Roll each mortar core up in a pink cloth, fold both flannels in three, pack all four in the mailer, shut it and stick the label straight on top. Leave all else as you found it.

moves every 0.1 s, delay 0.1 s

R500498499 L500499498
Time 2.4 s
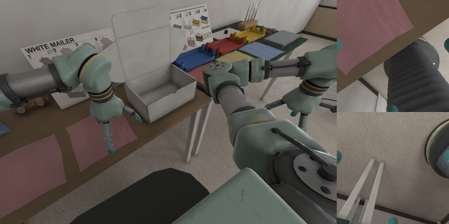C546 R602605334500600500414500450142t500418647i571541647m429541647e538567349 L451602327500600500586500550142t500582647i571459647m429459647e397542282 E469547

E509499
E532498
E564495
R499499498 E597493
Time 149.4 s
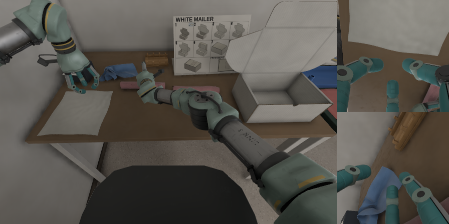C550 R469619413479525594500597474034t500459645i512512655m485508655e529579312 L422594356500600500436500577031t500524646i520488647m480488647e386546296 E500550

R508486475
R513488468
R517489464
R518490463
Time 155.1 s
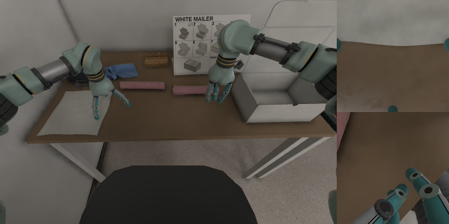C550 R549606356500600500500500400034t500504649i529520657m469517657e602550308 L435623359503600500450502586142t500582647i571459647m429459647e392564301 E500550

Rt500431494i534517490m467519490
hold
Rt500486495
Rm497502498
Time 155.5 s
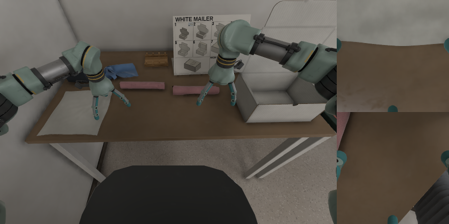C550 R549606356500600500500500400142t500422649i569540648m431539648e602550308 L435623359503600500450502586142t500582647i571459647m429459647e392564301 E500550

hold
Rt500499499 L501501499
L501503499
L500507499
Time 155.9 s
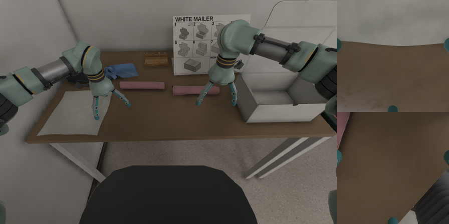C550 R549606356500600500500500400142t500418647i570541647m429541646e602550308 L435624359503600500450502586142t500582647i571459647m429459647e392564301 E500550

L500509499
L500510498
L500509498
L500507499
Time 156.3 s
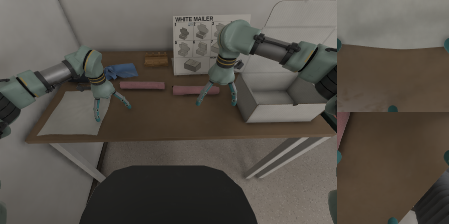C550 R549606356500600500500500400142t500418646i571541647m429541646e602550308 L435627358503600500450502586142t500582647i571459647m429459647e393566301 E500550

L500505499
L501503499
L501502499
hold
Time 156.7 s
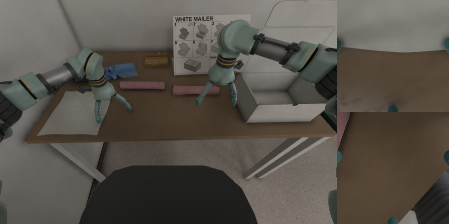C550 R549606356500600500500500400142t500418646i571541647m429541646e602550308 L435630358503600500450502586142t500582647i571459647m429459647e393567301 E500550

hold
hold
Rt500509500i493496500m508496500 L504499498
Rt500513500i490494500m511494500 L509499498
Rt500511500i491494500m510494500 L515499498
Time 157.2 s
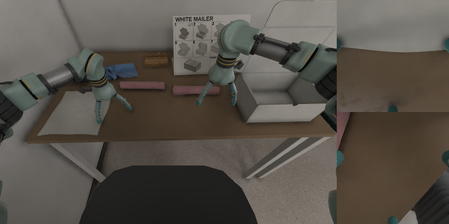C550 R549606356500600500500500400137t500424647i566538647m434538647e602550308 L436630359503600500450502586142t500582647i571459647m429459647e393568301 E500550

Rt500508500i491495500m510494500 L520499499
Rt500506500i491495500m510494500 L523499499
Rt500505500i491495500m510494500 L524499498
Rt500505500i491495500m510494500 L524499498
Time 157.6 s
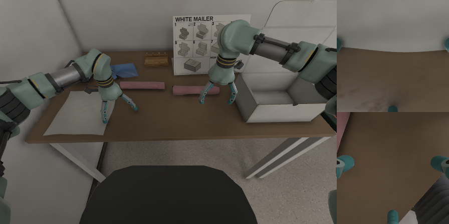C550 R549606356500600500500500400110t500435647i554531647m447530647e602550308 L443630358503600500450502586142t500582647i571459647m429459647e396568303 E500550

R500498499t500507500i491495500m510494500 L524499498
Rt500508500i491495500m510494500 L524499498e517508508
Rt500509500i491495500m510494500 L524499498e517507508
Rt500508500i490494500m510494500 L523499498
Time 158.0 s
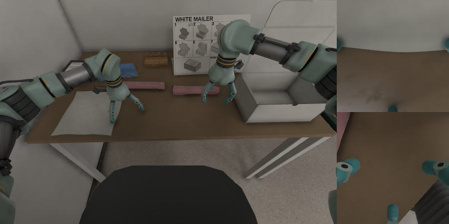C550 R549606356500600500500500400087t500444647i544525647m459523647e601550308 L451630358503600500450502586142t500582647i571459647m429459647e401569306 E500550

Rt500508500i490494500m511494500 L523499498
Rt500509500i489494500m505498500 L519499498t500499500
Rt500511500i495497500m505498500 L515499499
Rt500512500i495497500 L508499499
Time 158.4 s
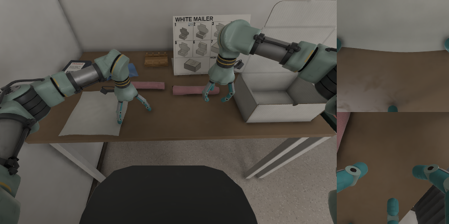C550 R549606356500600500500500400063t500455647i532518647m469518647e601550308 L459630358503600500450502586142t500582646i571459647m429459647e406570308 E500550

Rt500502499i496497499m504498499 L504498499
Rt500508498i487492496m512493496
Rt500502499i498499499m502499499
Rt500508499i493496498m506496498 L500499499
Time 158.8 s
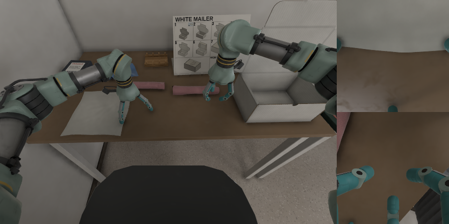C550 R549606356500600500500500400043t500464646i523513645m477514645e601550308 L460630358503600500450502586142t500582646i571459647m429459647e408570309 E500550

Rt500502501i506504502m494503502 L501499499
Rt500501501 L505499499
L511499499
L519499499
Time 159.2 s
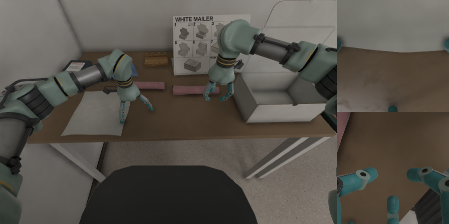C550 R549606356500600500500500400047t500467646i527516647m473516646e601550308 L461630358503600500450502586142t500582646i571459647m429459647e408571309 E500550

L525499499t500501500
L529499498
L530499498
L530499498t500499501
